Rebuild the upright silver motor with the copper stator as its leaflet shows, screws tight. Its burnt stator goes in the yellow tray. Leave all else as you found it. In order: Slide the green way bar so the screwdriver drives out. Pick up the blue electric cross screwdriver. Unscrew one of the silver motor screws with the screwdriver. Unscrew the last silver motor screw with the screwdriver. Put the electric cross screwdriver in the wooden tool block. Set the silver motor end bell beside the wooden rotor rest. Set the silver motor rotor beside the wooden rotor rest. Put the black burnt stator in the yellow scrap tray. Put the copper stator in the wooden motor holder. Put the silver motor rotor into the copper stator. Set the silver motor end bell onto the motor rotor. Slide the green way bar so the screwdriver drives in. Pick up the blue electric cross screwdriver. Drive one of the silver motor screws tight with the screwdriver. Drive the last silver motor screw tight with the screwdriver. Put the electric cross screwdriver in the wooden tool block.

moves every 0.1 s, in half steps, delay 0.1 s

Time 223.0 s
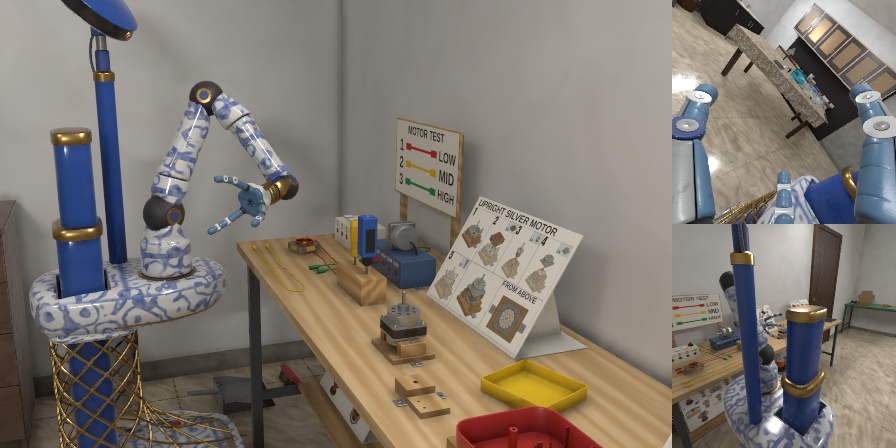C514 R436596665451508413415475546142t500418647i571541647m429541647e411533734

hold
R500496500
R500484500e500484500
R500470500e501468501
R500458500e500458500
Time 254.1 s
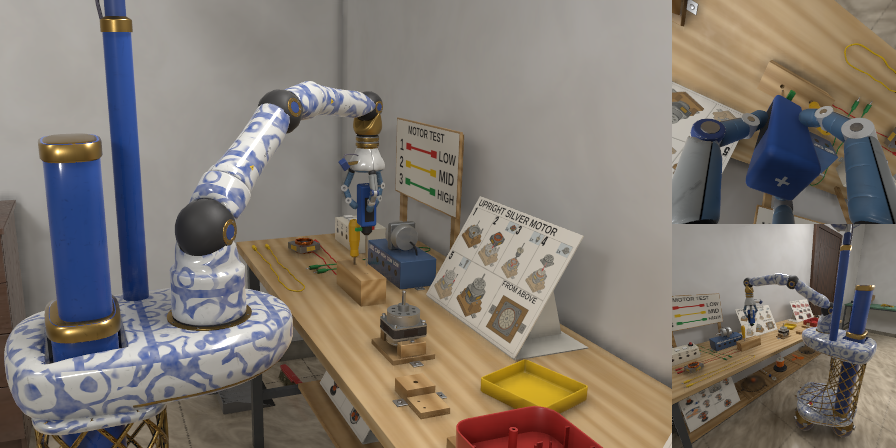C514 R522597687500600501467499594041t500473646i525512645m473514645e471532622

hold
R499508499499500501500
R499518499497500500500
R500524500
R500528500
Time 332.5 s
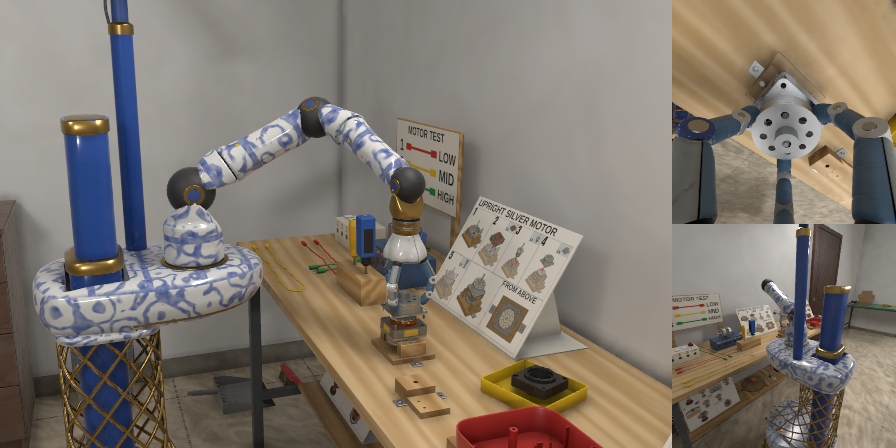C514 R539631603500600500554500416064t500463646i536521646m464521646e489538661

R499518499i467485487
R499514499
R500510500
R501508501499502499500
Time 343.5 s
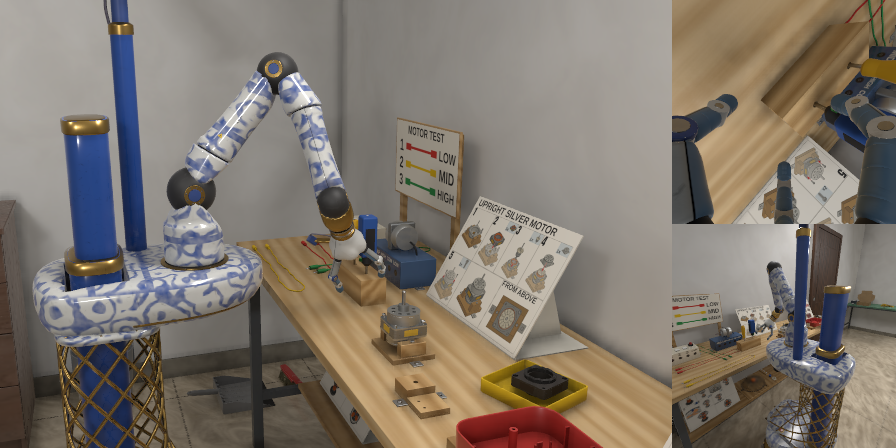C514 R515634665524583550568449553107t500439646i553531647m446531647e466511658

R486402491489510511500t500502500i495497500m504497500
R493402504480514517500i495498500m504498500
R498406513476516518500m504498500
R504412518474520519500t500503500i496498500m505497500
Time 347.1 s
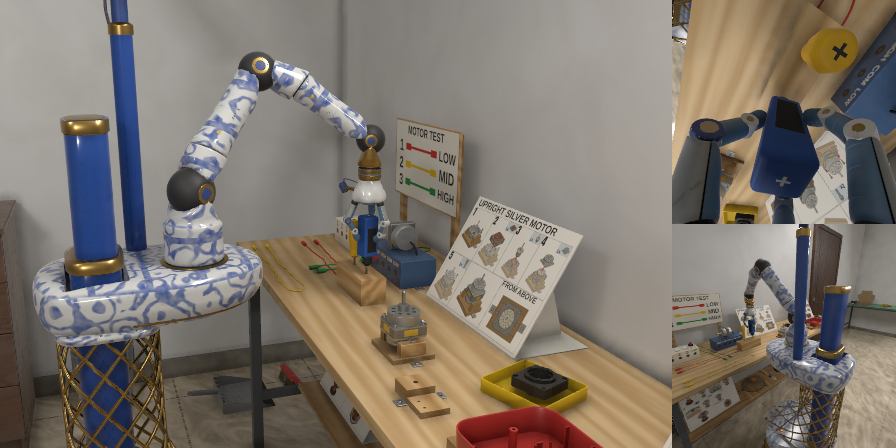C514 R524616687500600500595500531042t500472646i526516646m475514645e452512682

R500430500e478482488
R500418497
R499418490503502500500
R502432465504510499500
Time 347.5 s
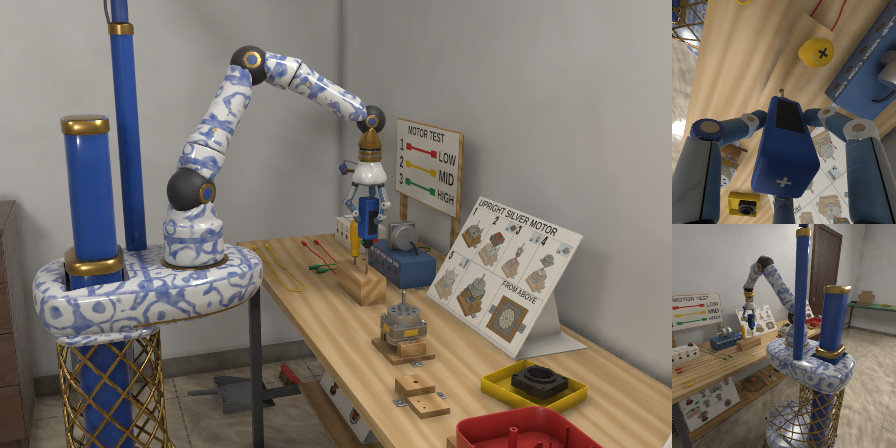C514 R524601687500600500595500531042t500473646i527516646m475514645e447507678

R505452434503518500500
R507474412501524501500i477484488
R508492400500528500500
R508498394500530500500
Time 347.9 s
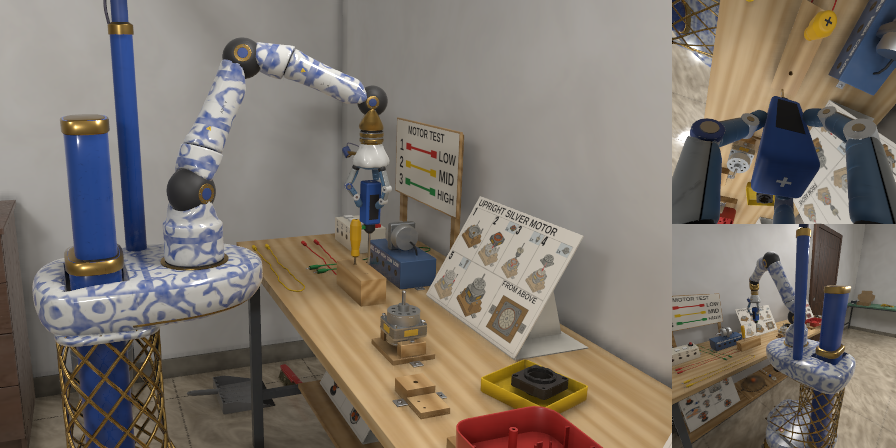C514 R525592671501600503599499517042t500473646i527516646m475514645e446504670

R508498394500530500500e519504485
R508500394499530501500e523506486
R508500397499530501500e527506482
R510498395500530500500e531508481
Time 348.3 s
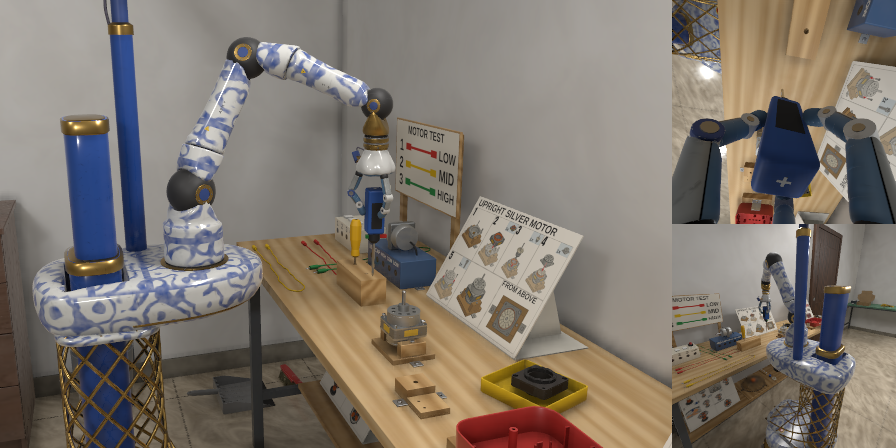C514 R526592651501600503600499497042t500473646i527515646m475514645e450505667

R510498395499530499500
R510498395499528499500
R508498397500528500500i477483488
R508498405497526500500
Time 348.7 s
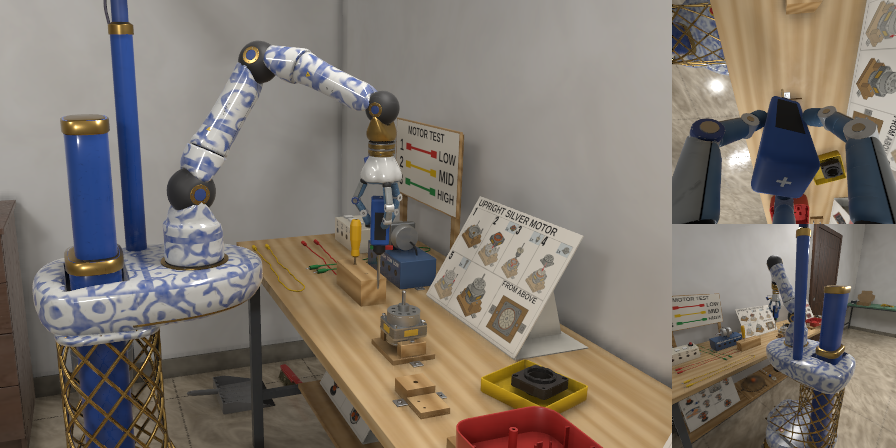C514 R529592624501600503596499472042t500473646i527515646m475514645e460508660

R507498421497524500500
R503496446499516499500
R502498467499510499500
R502498484
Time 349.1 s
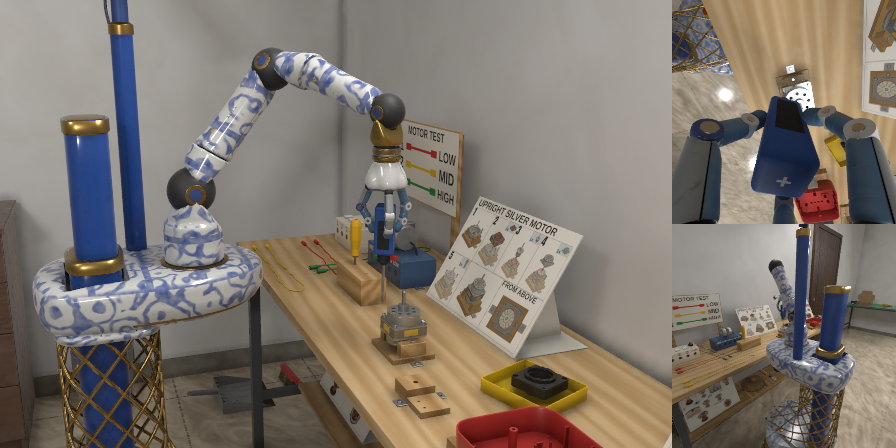C514 R530592608502600502590499457042t500473646i527515646m475514645e465511656

hold
hold
hold
R499506501
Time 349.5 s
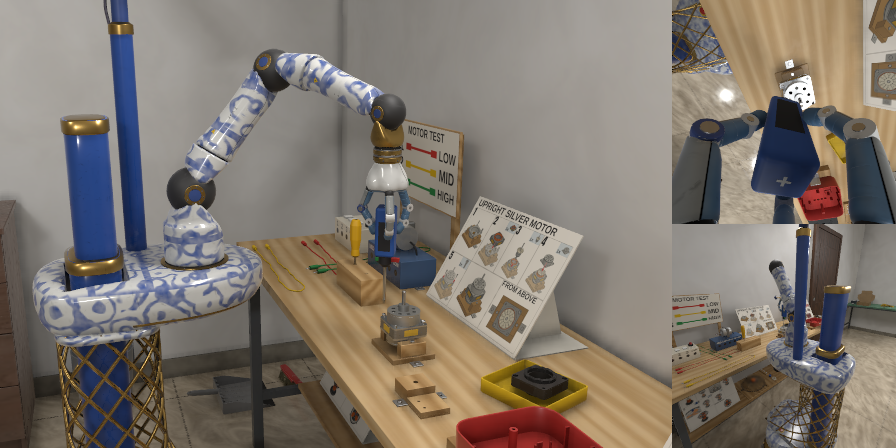C514 R530592607502600502590499456042t500473646i527515646m475514645e466511656

R497516503499500499500
R499520501
R499520501499500499500i477483488m521487490e507508510
R500520500e507508510
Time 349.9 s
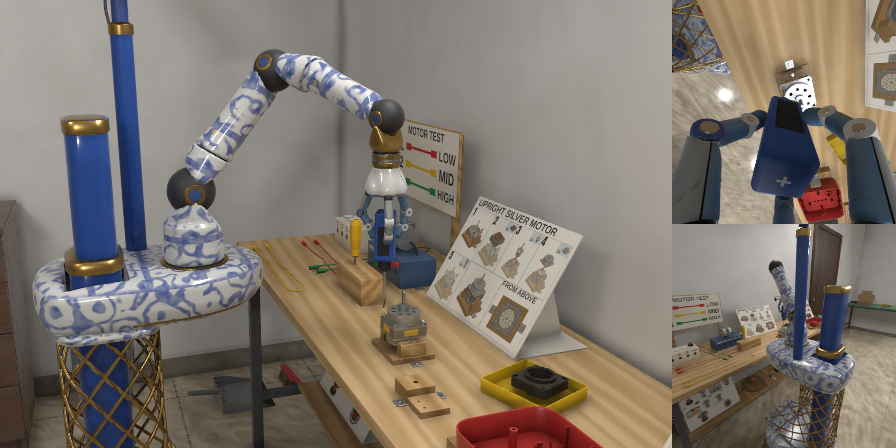C514 R530596608502600501590498456042t500473646i527515646m475514645e466512657

R500516503
R499512501
R500510500
R500512500
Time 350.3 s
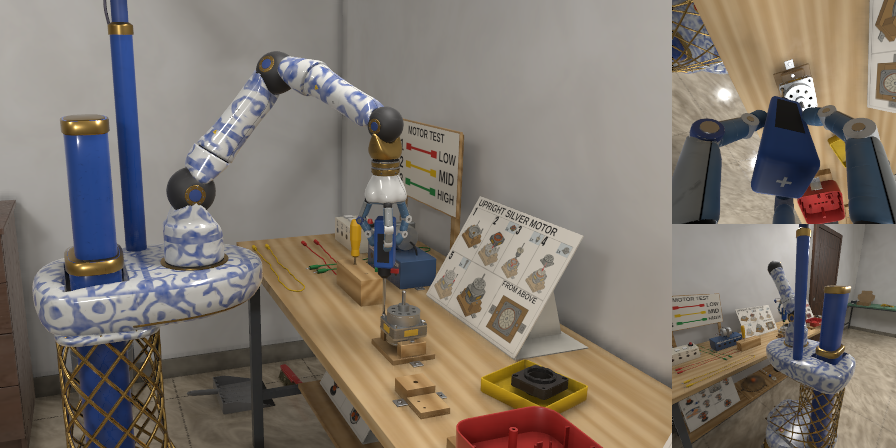C514 R530599608503600500590497456042t500473646i527515646m476514645e467512657

hold
Rt500519492m519486490
hold
hold
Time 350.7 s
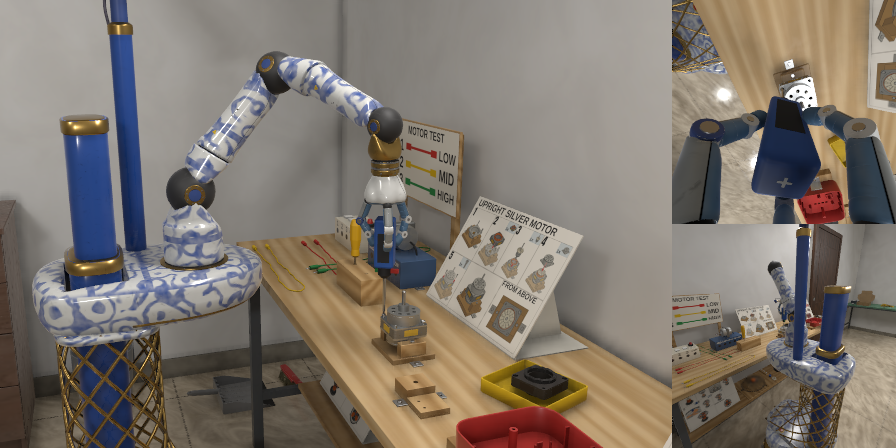C514 R530599608503600500590497456042t500473646i528514646m476514644e467512657

hold
hold
hold
hold
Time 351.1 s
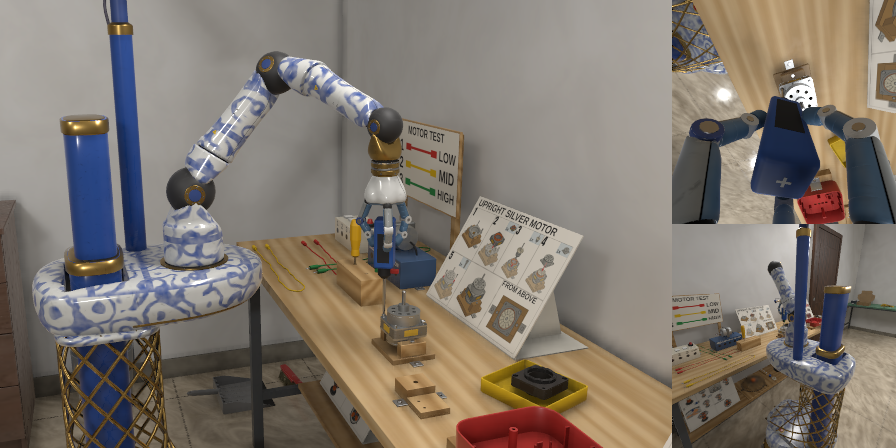C514 R530599608503600501590497456042t500472646i528514646m476514644e467512657

hold
R500510500
hold
hold
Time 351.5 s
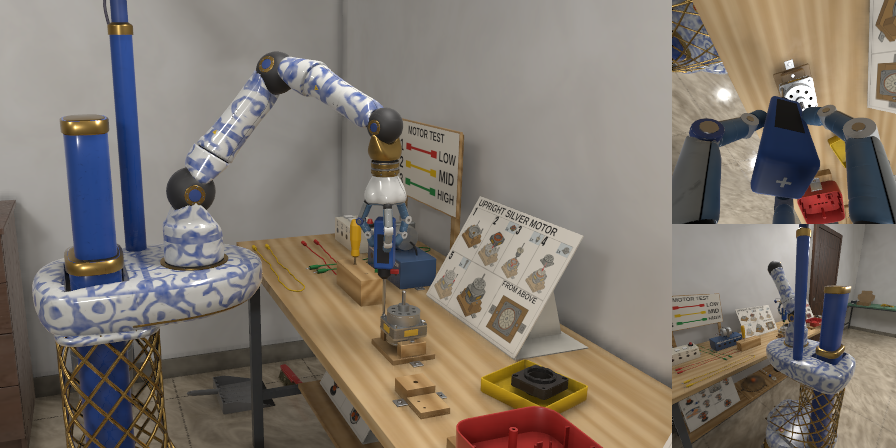C514 R530600608503600501590497456042t500472646i528514646m476514644e467513657

R501510501
hold
hold
R500510500
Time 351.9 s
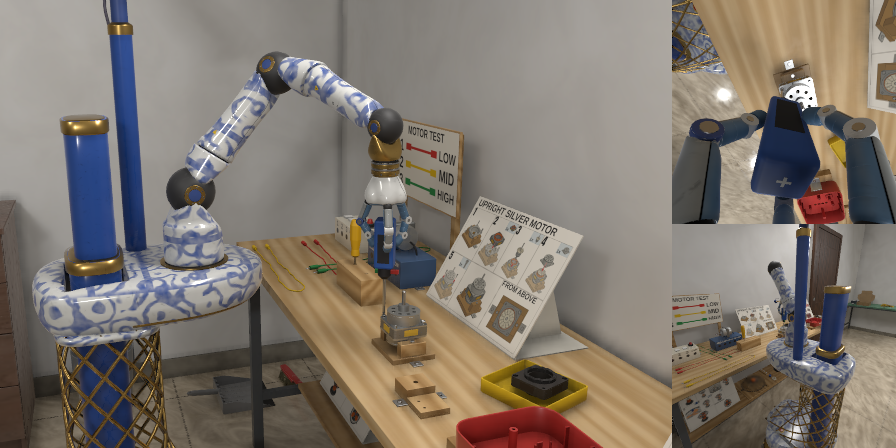C514 R530600608503600501590497456042t500472646i528514646m476514644e467513657

hold
hold
hold
hold
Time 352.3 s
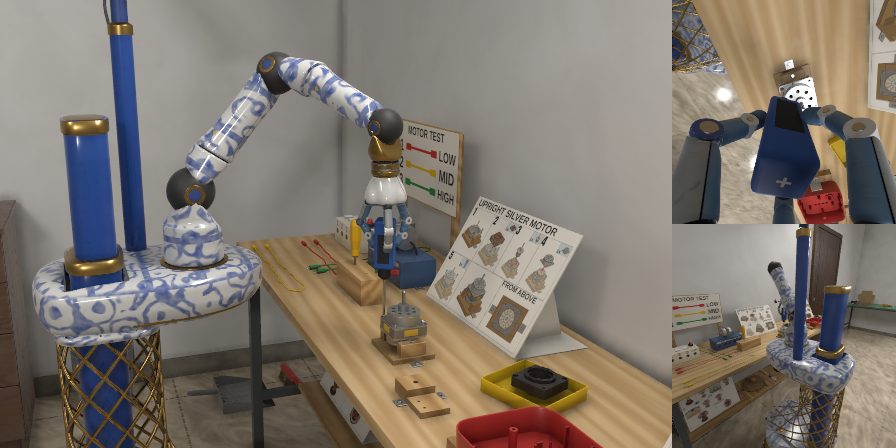C514 R530600608503600501590497456042t500472646i528514646m476514644e467513657

R500510500t501519492m518486491
hold
hold
hold
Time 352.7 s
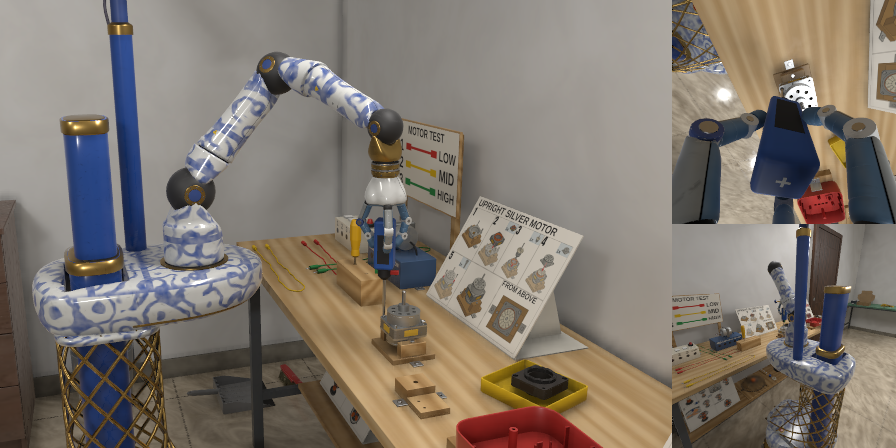C514 R530600608503600501590497456042t500472646i527514646m476513644e468513657

hold
hold
hold
hold
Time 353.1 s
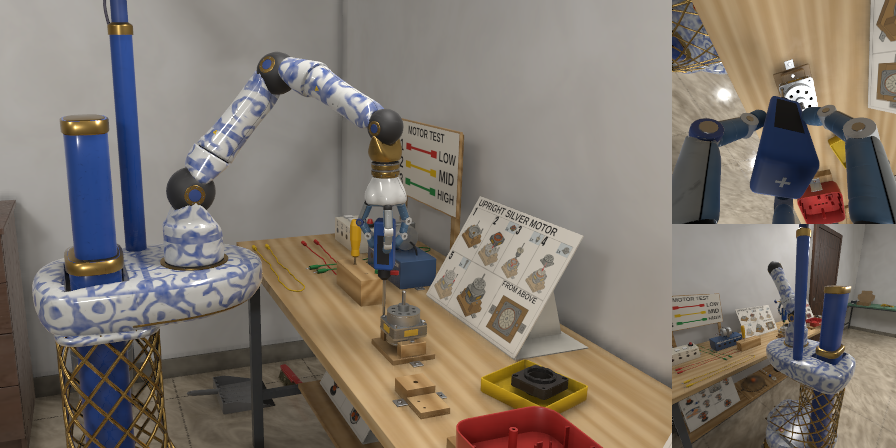C514 R530600608503600501590498456042t500472646i527514645m475513644e468513657

hold
hold
hold
hold
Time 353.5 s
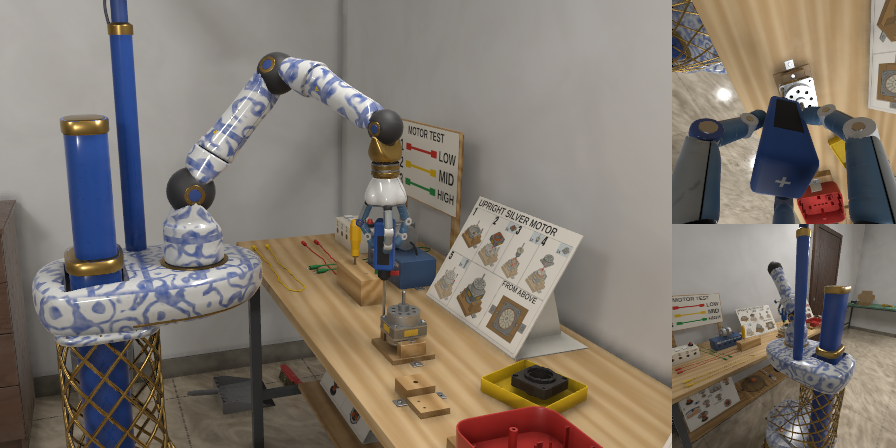C514 R530600608503600501590498456042t500472646i528513645m476514644e468513657

Rt501520492i475486488m516486491
hold
R500508503t501520492i472489488m512483492
hold
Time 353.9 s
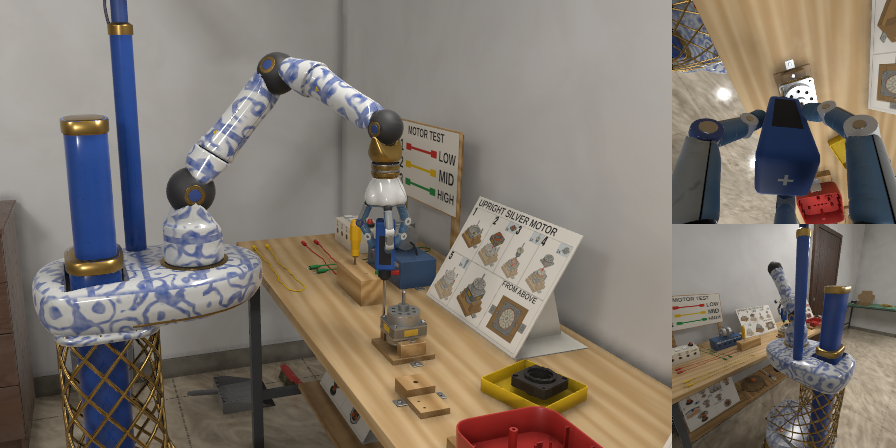C514 R530601607503600501590498457042t500472646i532510646m480516644e468513657

Rt501518493i467493488m509482493
R503506503t502517493i464495487m507482493
Rt502517493i464496487m507481493
Rt502517493i463497487
R501504501500502500500t502517493m507481493
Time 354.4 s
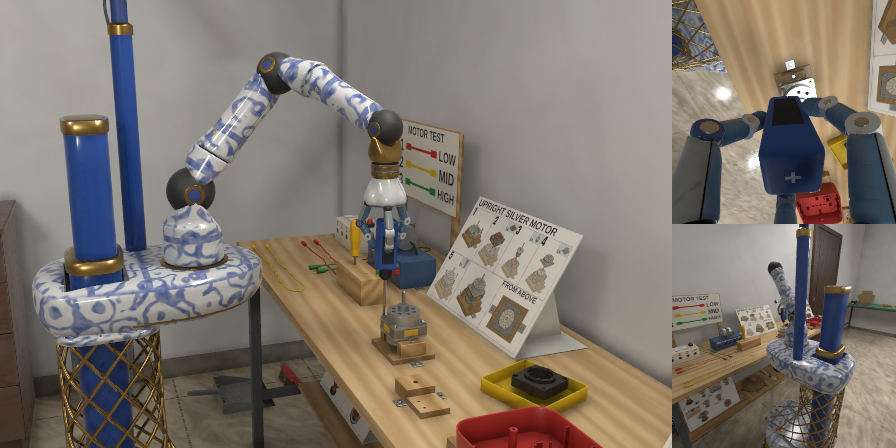C514 R530601608503600501591498458042t500474645i536508646m482515643e468513657

R501500501500496500500t502517493i462498487m506481493
R500496500499488499500t502517493m507480493
R500492500499480499500t502518493
R500490500500474500500t502517493i464496486
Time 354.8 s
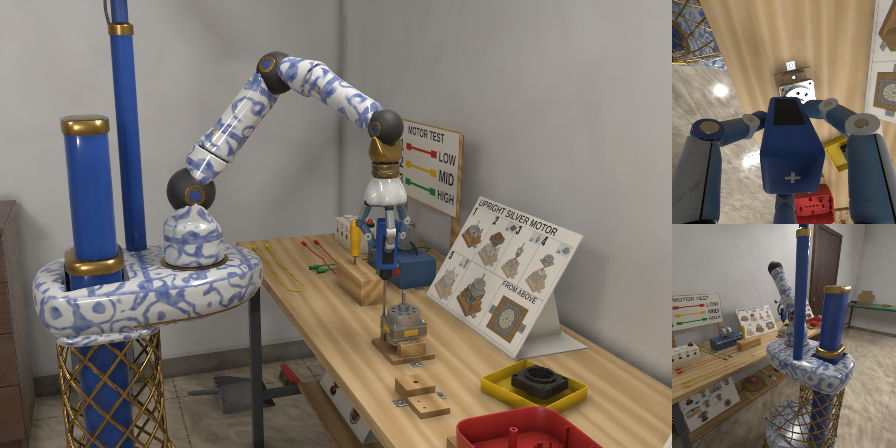C514 R530600608503600501594497465041t500474645i534511646m480513644e467512656

R500490497500470500500t502517493i464493485m512483491
R497490497500466500500t502517492
R499490499501466499500t502517492i469489485m517487490
R499490499501466499500t502517492i471486485m519490490
